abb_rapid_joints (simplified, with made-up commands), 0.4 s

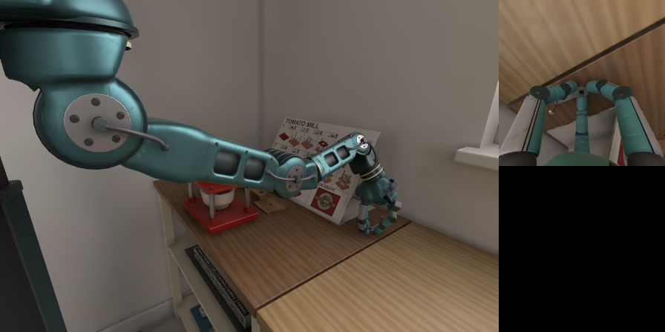R joints -20 59 41 -35 -80 -115, 678 154 16, 3 3 -100, -72 70 0, 17, tips 0 -17 152, 15 9 152, -14 8 153. Torso joints 523. Base. Camera 166 -354 420, 28 91 -32, 95 -30 -1
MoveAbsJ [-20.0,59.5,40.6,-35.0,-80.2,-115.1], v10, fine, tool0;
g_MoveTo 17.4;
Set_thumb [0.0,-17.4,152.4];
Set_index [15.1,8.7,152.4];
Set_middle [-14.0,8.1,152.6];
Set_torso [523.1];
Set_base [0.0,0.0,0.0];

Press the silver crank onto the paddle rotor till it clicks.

MoveAbsJ [-20.0,59.5,42.4,-34.8,-81.5,-116.1], v20, fine, tool0;
g_MoveTo 0.0;
Set_thumb [0.0,4.1,141.0];
Set_index [-10.3,-5.5,135.0];
Set_middle [13.3,-7.1,133.3];
